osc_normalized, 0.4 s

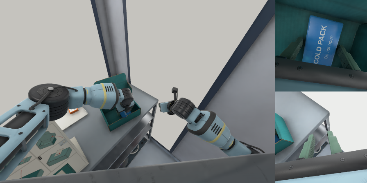R 484 -204 120, 70 8 -70, 12 -99 0, 32. L 529 50 20, 24 13 -96, 47 -88 0, 86. Base. Head -5 42. Camera 95 -7 598, 74 -6 -67, -9 -100 0

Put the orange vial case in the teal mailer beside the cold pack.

[0.000, 0.000, 0.000, 0.000, 0.000, 0.000, 0.41, -0.070, -0.033, 0.352, 0.000, 0.000, 0.000, -0.56, 0.000, 0.000, 0.000, 0.000, 0.000]
